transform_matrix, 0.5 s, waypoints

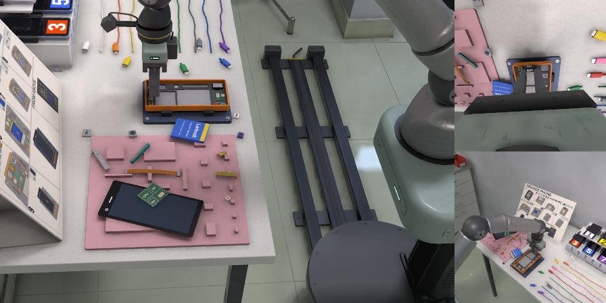R 622 -113 41, 0 10 -99, -1 -99 -10, 15. Camera 645 898 918, -13 -68 -72, -99 10 8
matrix: 1.000 -0.008 0.002 0.622 -0.008 -0.995 0.101 -0.113 0.001 -0.101 -0.995 0.041; gripper: 0.015

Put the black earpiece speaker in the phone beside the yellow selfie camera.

matrix: 1.000 -0.008 0.001 0.622 -0.008 -0.995 0.101 -0.113 0.000 -0.101 -0.995 0.029; gripper: 0.014
